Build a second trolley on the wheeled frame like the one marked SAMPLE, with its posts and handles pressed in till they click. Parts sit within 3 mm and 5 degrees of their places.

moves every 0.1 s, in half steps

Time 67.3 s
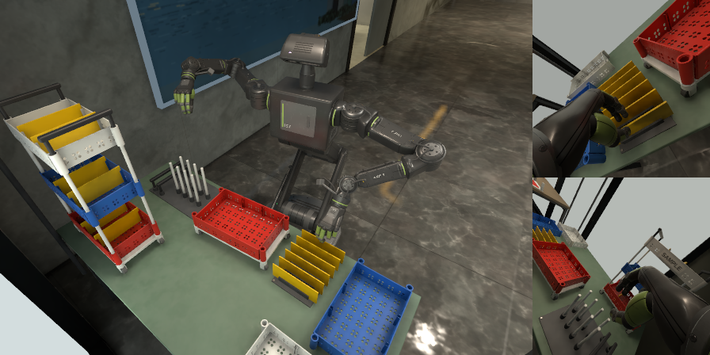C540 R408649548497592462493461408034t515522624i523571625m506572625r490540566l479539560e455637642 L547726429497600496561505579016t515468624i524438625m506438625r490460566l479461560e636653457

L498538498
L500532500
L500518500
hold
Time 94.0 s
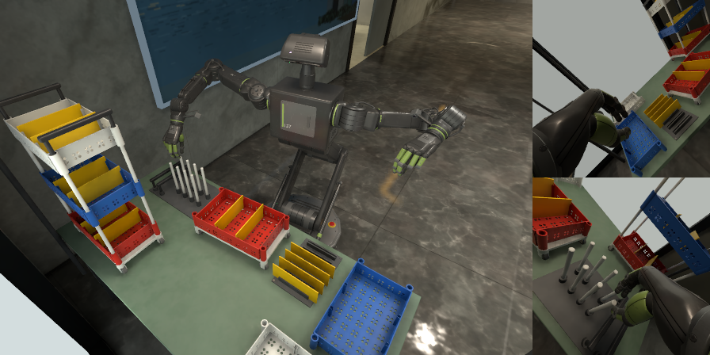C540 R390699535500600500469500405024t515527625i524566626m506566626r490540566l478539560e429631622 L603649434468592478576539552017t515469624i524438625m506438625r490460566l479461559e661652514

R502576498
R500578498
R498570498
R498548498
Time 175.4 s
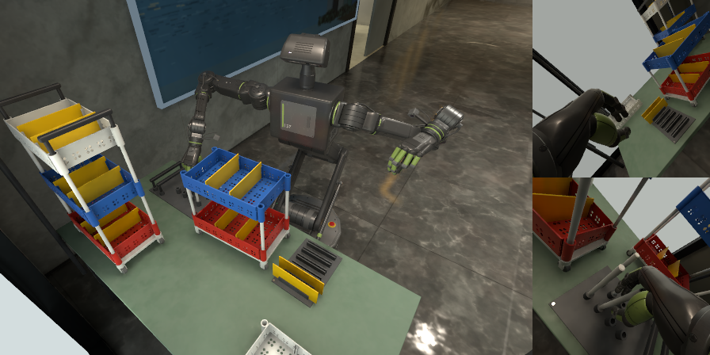C540 R410718520500600501468501405025t515527624i524567625m506567625r490541566l479540559e421643614 L600649434467592479578539549016t515469624i524437626m506438625r490459566l479461560e658664502

L532504501
hold
L498500496502500500500
hold
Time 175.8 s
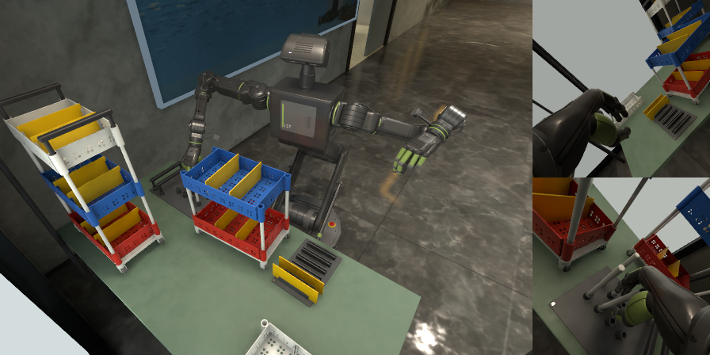C540 R410718520500600501468501405025t515527624i524567625m506567625r490541566l479540559e421643613 L603649434468592479576539552016t515469624i524437626m506438625r490459566l479461560e658665504

hold
hold
R498500498 L496500498
R496502498
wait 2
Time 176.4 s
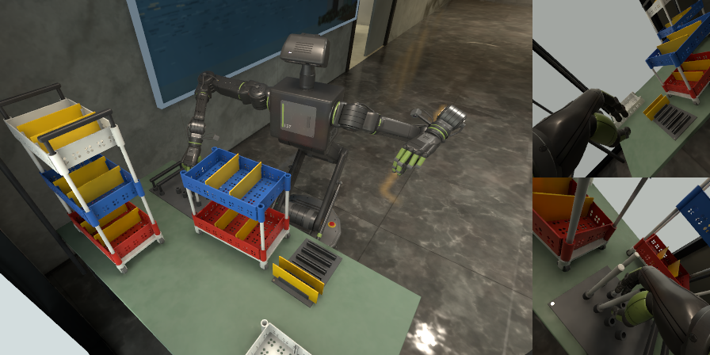C540 R409718520500600501468501405025t515527624i524567625m506567625r490541566l479540559e421643613 L602649434468592479576539552016t515469624i524437626m506438625r490459566l479461560e658665504

hold
Rt500504500i499496500m500495500
R500502498
Rt500504500
R500502498t500504500i500496500m500495500
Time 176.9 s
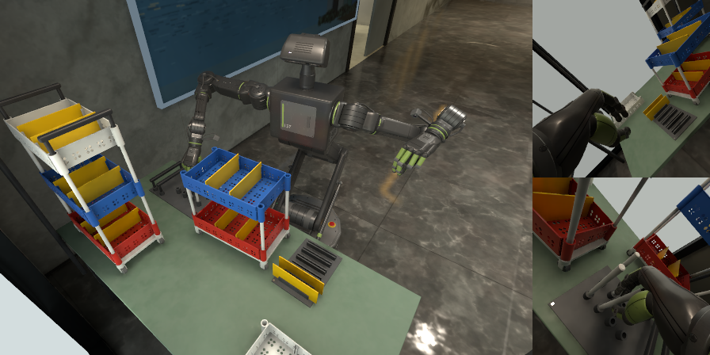C540 R409719520500600501468501405017t515531624i523563625m506562625r490541566l479540559e421643613 L602649434468592479576539552016t515469624i524437626m506438625r490459566l479461560e658665504

R498502500m500495500
R498504500t500504500i500496500
Rt500504500i500496500m500495500
R500500498t500504500i500496500m500495500
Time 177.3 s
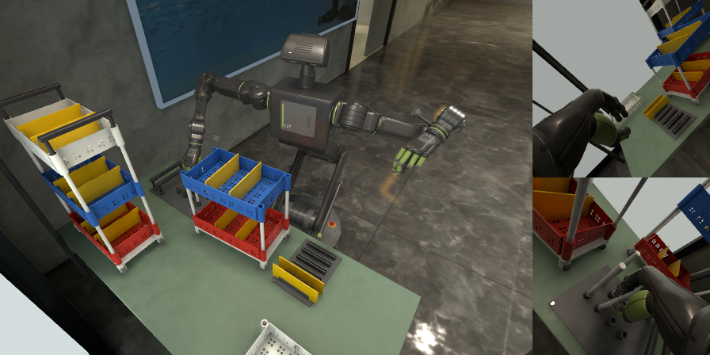C540 R409719520500600501468501405008t515535624i524558625m506557626r490541566l479540559e421643613 L602649434468592479576539552016t515469624i524437626m506438625r490459566l479461560e658665504

R500488498t500502500i500496500m500498500
R500472498t499499500i500496500m500501500
R498454498i500495500
R498438498t500505499i500500499m500496499
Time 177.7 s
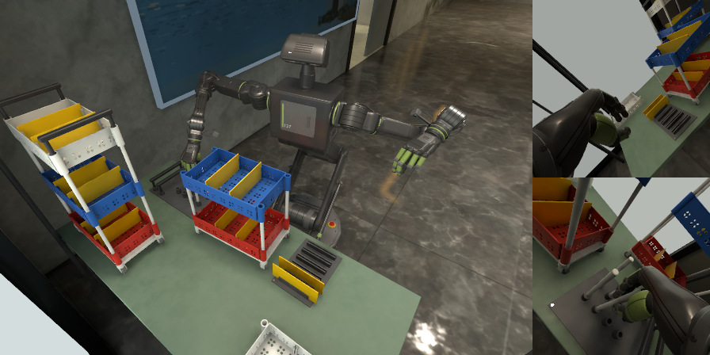C540 R409712520500600501468501405008t515533625i524554626m506557626r490541566l479540559e422643615 L602649434468592479576539552016t515469624i524437626m506438625r490459566l479461560e658665504

R498418498t501511497i499499499m500494498r500500498l500500499e512498519
R496400498t502510497i499500499m500495498r500500497l500500497e512502515
R490384497i499498499e505504506
R481378496500502500500t501509498i499496499m499495498r500500497
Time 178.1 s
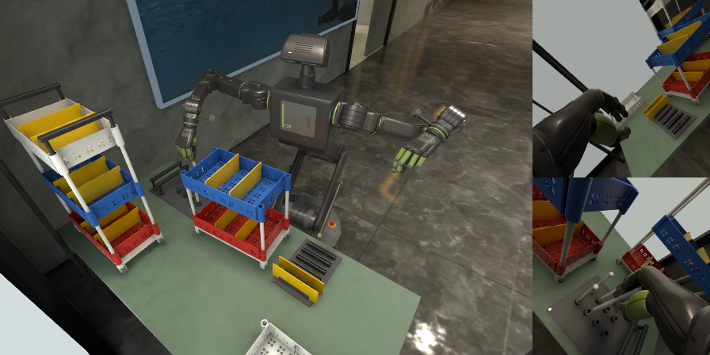C540 R408690520500600500468500405005t516537624i523557625m507556626r490540563l479540557e424643618 L603649434468592479576539552016t515469624i524437626m506438625r490459566l479461560e658665504

R473378495t500509497i499495498m499494497r500500497l501501498
R467380494500502498500t500510497l501501498
R459380490500502498500t500511496i499494498m500494497r500500497l501501498
R453384489500502500500i499495498l500500498
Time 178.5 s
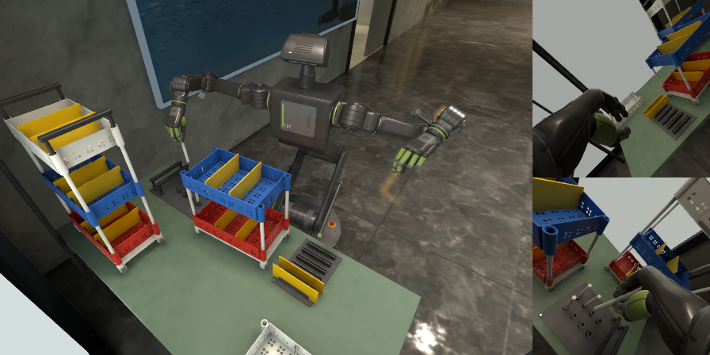C540 R401664518500600500467500406004t516537624i523556625m506555625r490541560l479541554e420643612 L602649434468592479576539552016t515469624i524437626m506438625r490459566l479461560e658665504

R444388484500502500500r500501497l500500498
R439392476500502500500
R436398465r500501498l500501498
R439404452500502502500e468466393
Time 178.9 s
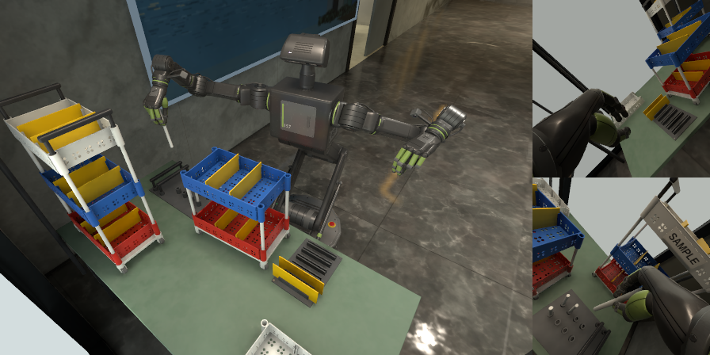C540 R389644514501600499466499406004t516537624i523556625m506555625r490541558l479541552e412641594 L602649434468592479576539552016t515469624i524437626m506438625r490459566l479461560e658665504

R454414431500504502500e478456388
R478424412r500501499e487448383
R515442400e496454392
R545456397500504502500e506462409 L500500498
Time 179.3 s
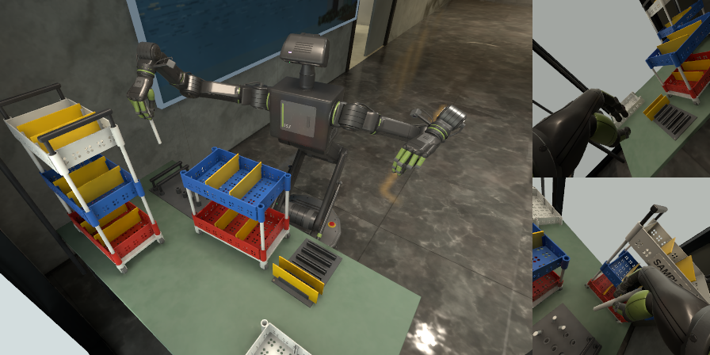C540 R387627494501600499465500407004t516537624i523556625m506555625r490542556l478542551e409631571 L602649434468592479576539552016t515469624i524437626m506438625r490459566l479461560e658665505

R568466402e512468422
R583474409e514472428
R589476414498502502500e517474432
R594478417e521474433
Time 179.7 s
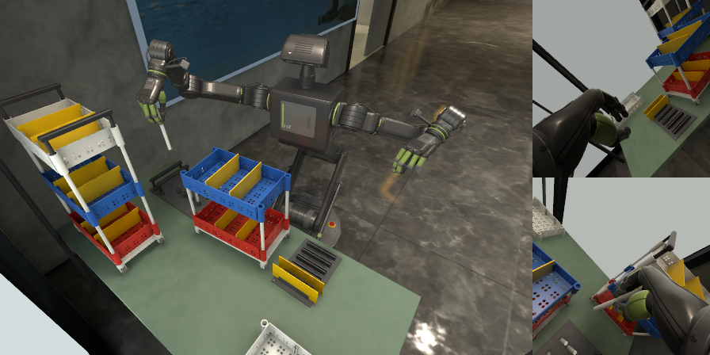C540 R404621474500600499462499407004t516537624i523556625m506555625r490542556l478542551e412624554 L602649434468592479576539552016t515469624i524437626m506438625r490459566l479461560e658665504

R596482423498502500500e525472433
R599482427
R599482429500502500500
R601482429500502500500
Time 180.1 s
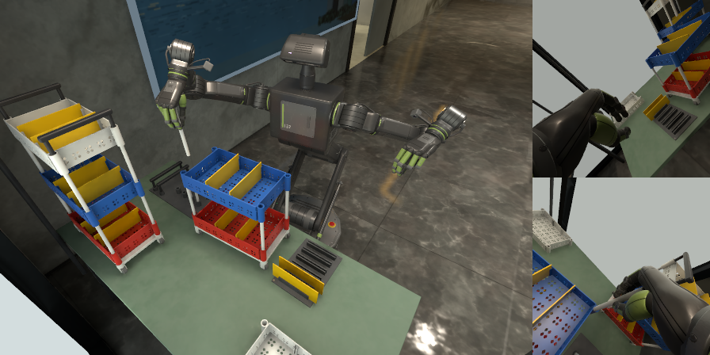C540 R426617458499600499461499408004t516537624i523556625m506555625r490542556l478542551e419618539 L602650434468592479576539552016t515469624i524437626m506438625r490459566l479461560e658665504

R601482431498502500500
R599482433498502498500
R594484440e558466441
R585486445498502500500
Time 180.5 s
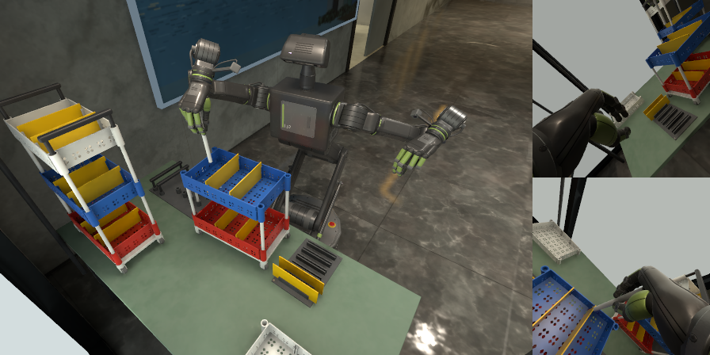C540 R447614444500600499460499408004t516537624i523556625m506555625r490542556l478542551e431612525 L602650434468592479576539552016t515469624i524437626m506438625r490459566l479461560e658665504

R570486456
R553490468
R526494483
R506496495
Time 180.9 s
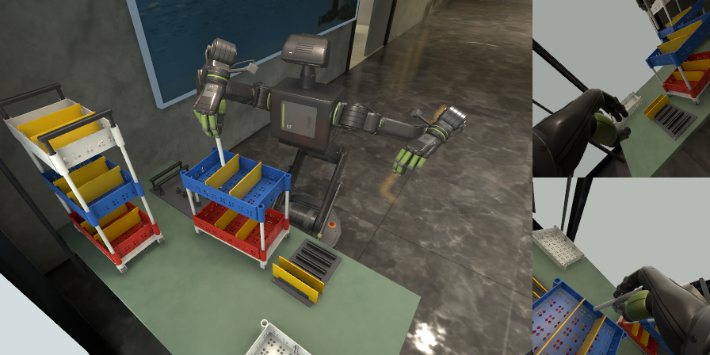C540 R457612438499600498459498409004t516537624i523556625m506555625r490542556l478542551e440608518 L603650434468592479576539552016t515469624i524437626m506438625r490459566l479461560e658665504

hold
hold
hold
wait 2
R498498504
